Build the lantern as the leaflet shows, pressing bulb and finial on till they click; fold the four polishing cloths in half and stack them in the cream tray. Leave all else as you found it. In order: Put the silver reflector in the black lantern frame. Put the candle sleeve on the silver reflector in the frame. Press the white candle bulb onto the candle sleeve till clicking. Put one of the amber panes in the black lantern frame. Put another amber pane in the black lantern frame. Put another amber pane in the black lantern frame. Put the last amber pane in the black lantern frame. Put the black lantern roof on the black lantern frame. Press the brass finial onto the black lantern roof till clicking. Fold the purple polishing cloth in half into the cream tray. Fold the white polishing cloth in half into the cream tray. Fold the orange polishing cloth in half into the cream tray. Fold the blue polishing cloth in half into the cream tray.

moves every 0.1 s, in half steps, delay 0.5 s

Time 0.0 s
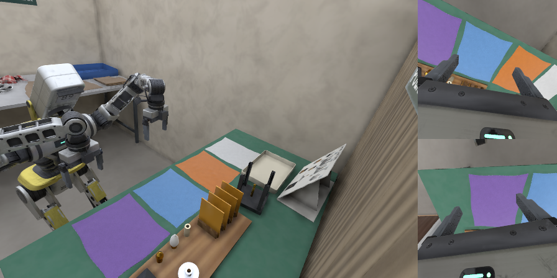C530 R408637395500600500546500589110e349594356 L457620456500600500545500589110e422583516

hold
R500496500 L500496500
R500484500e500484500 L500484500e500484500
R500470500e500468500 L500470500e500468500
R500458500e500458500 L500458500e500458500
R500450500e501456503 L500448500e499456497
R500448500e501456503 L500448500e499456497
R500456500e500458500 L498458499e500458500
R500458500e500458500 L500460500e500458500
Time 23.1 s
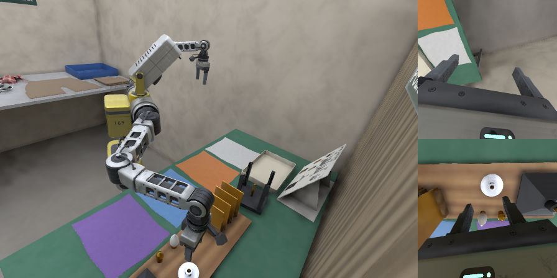C530 R510662349500600501455501411060e447611382 L500591592500600500459500591110e430553601

R499544493e502514501
R498556492501502498500e502522501
R499562493501504498500
R499564493
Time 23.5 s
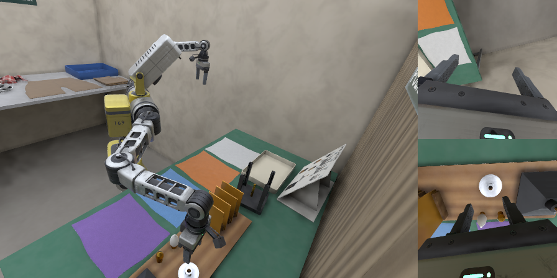C530 R510663348500600500454500411045e446611382 L500591592500600500459500591110e430553601

R500560496
R499552497
R500540500498500499500
R500526500
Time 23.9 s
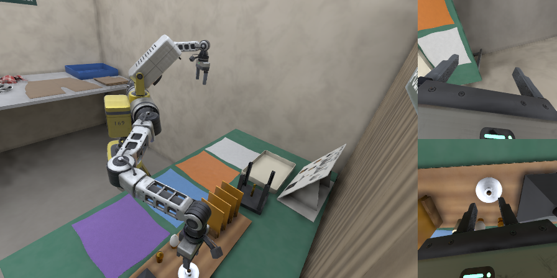C530 R510675347500600501452501412044e447615382 L500591592500600500459500591110e430553601

R500512500
hold
hold
hold
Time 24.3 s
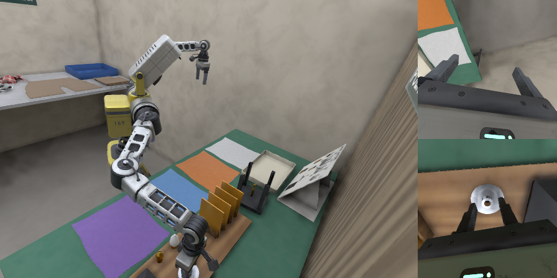C530 R510687346500600500452500412044e449617382 L500591592500600500459500591110e430553601

R499500502500500500494
hold
R500500500500500500494
hold
R500500500500500500494
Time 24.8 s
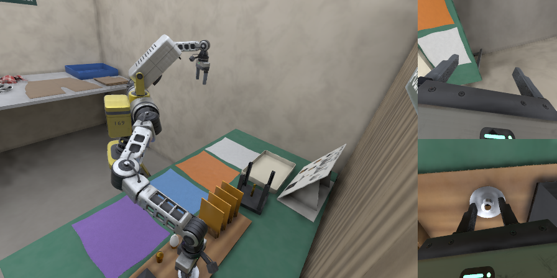C530 R510688346500600500452500412044e449617382 L500591592500600500459500591110e430553601

hold
R500500500500500500494
hold
R500500500500500500494
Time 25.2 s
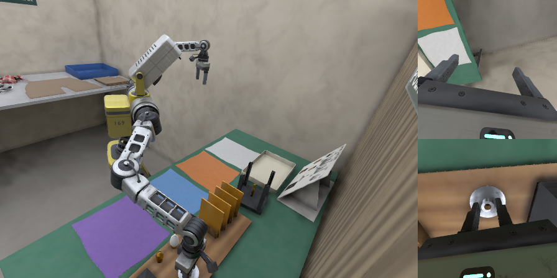C530 R510688346500600500452500412032e449617382 L500591592500600500459500591110e430553601

hold
R500500500500500500494
hold
hold
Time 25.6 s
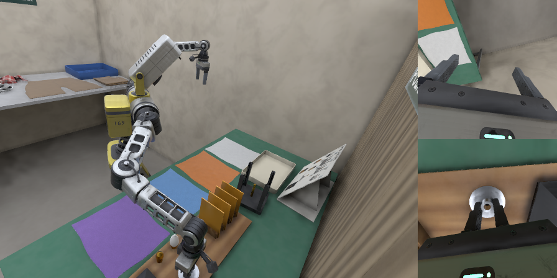C530 R510688346500600500452500412023e449617382 L500591592500600500459500591110e430553601

R500480500e498504499
R500458500
R500432500
R501416503
R507412511e499478497
R514416520e506482497
R523422532e513486498
R531428543e520486497
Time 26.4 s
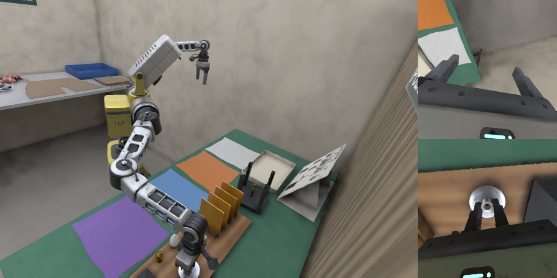C530 R510680346501600500452500412023e447615382 L500591592500600500459500591110e430553601

R537432549e526488499
R538436551e529484498
R541444558
R543458561
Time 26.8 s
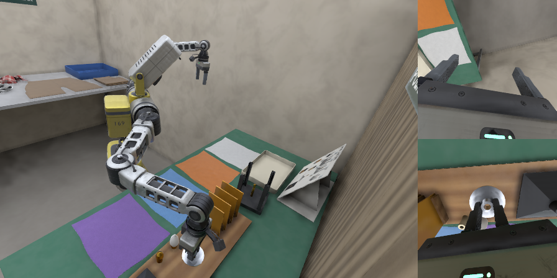C530 R513661350500600500452500412023e448611382 L500591592500600500459500591110e430553601

R549472567
R553484569
R555492573
R556494575
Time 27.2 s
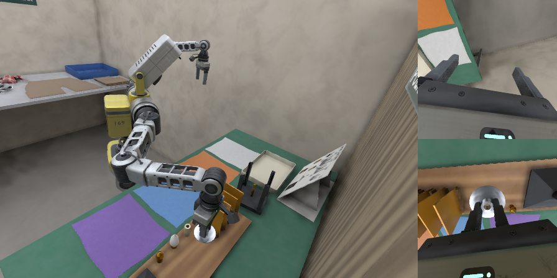C530 R521647362500600500452500412023e453608382 L500591592500600500459500591110e430553601

R556494575
R557496574
R557496574
R555494573
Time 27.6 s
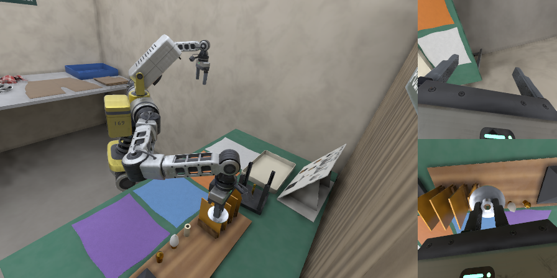C530 R532643377500600500452500412023e463607383 L500591592500600500459500591110e430553601

R554494575
R556496575
R556496575
R555496573500500500500
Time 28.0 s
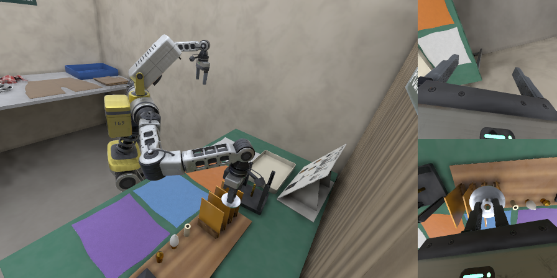C530 R545641393500600500452500412023e476606386 L500591592500600500459500591110e430553601

R555496573e565496548
R556496575e562492553
R556496575e556490555
R554498575e556494559
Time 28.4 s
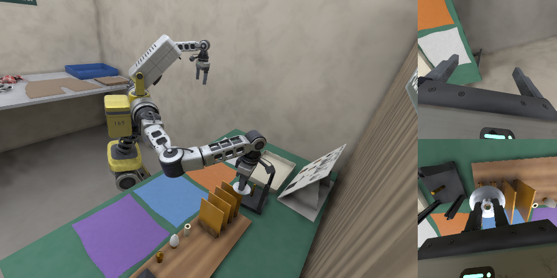C530 R557640410500600500452500412023e490607393 L500591592500600500459500591110e430553601

R552500571
R547502563
R535500548
R522498531
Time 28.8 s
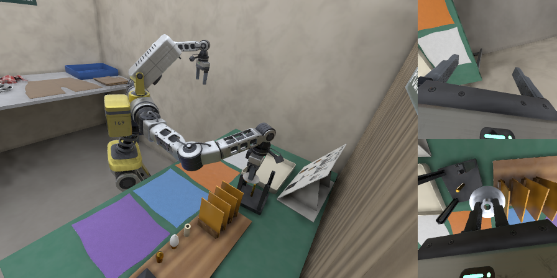C530 R569640426500600500452500412023e504605404 L500591592500600500458500591110e430553601

R511498513
R502500504
hold
hold
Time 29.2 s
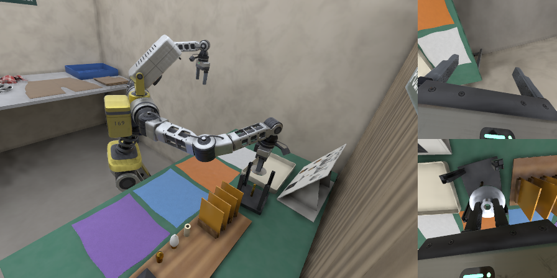C530 R579640440500600500452500412023e514604417 L500591592500600500459500591110e430553601

R500500500
hold
R500502500
R500512500
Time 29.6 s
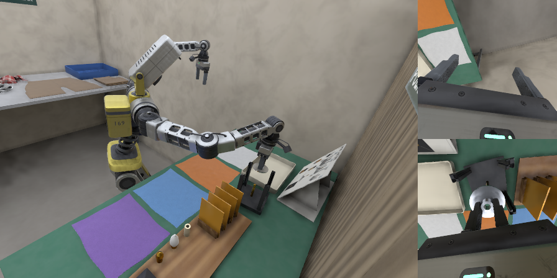C530 R581640442500600500452500412023e515604419 L500591592500600500459500591110e430553601

R500526500
R500540500
R500552500
R498558499
R500558500
R500554500
R498548499
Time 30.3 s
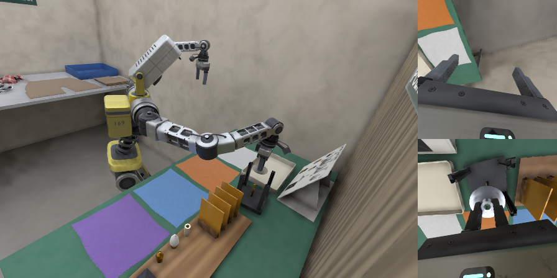C530 R581644442500600500452500412023e515606418 L500591592500600500459500591110e430553601

R498536499
R500524500
R499512502
hold
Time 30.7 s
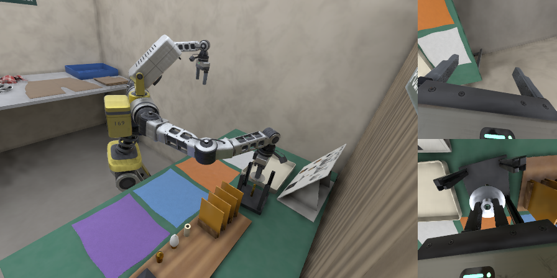C530 R581656442500600500452500412023e514611417 L500591592500600500459500591110e430553601

hold
hold
R501502498
R501506498
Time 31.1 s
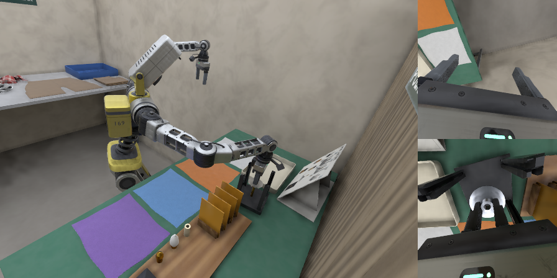C530 R581663442500600500452500412023e513613416 L500591592500600500459500591110e430553601

R500510500
R499512502
R499512502
R500510500
R500510500
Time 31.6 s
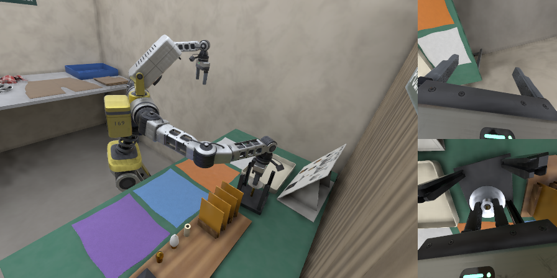C530 R581664441500600500452500412023e513613416 L500591592500600500459500591110e430553601

R500512500
R500512500
R500510500
R500510500
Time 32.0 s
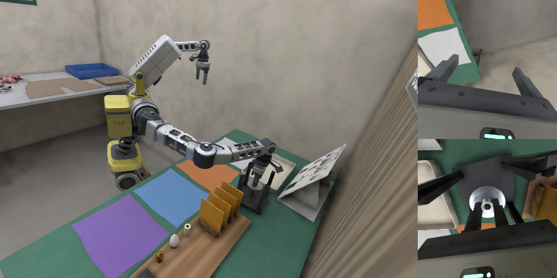C530 R581667442500600500452500412023e513614416 L500591592500600500459500591110e430553601

R500510500
R500512500
R500512500
R500510500
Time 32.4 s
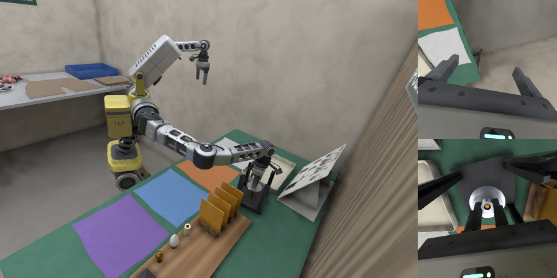C530 R581669442500600500452500412023e513615416 L500591592500600500459500591110e430553601

R500510500
R500510500
R500512500
R500512500
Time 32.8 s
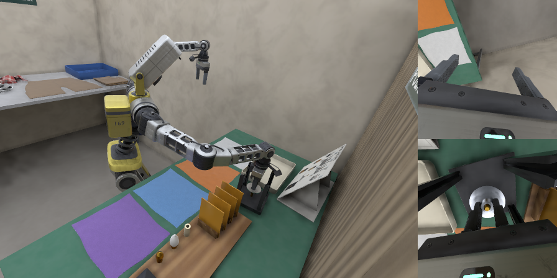C530 R581672442500600500452500412023e513616416 L500591592500600500459500591110e430553601

R500510500
R500510500
R500510500
R500512500
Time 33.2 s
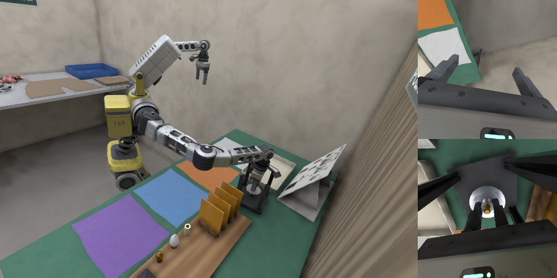C530 R581674442500600500452500412023e513617416 L500591592500600500459500591110e430553601

R500512500
R500510500
R500510500
R500510500
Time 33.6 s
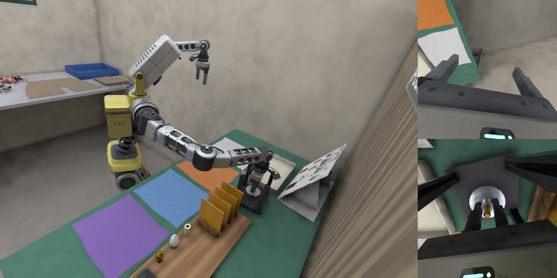C530 R581676442500600500452500412023e513617416 L500591592500600500459500591110e430553601

R500510500
R500512500
R500512500
R500510500
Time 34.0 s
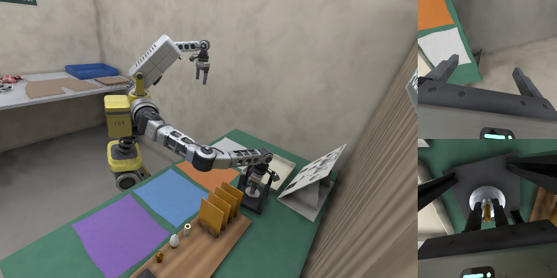C530 R581679442500600500452500412023e513618417 L500591592500600500459500591110e430553601

R500510500
R500512500
R500512500
R500510500
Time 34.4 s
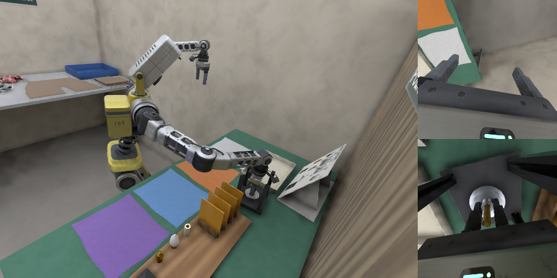C530 R581682442500600500452500412023e513619417 L500591592500600500459500591110e430553601

R500510500
R500512500
R500516500
R500500500
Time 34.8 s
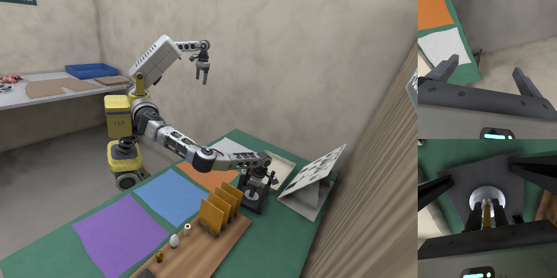C530 R581684442500600500452500412023e513620417 L500591592500600500459500591110e430553601

hold
hold
hold
hold
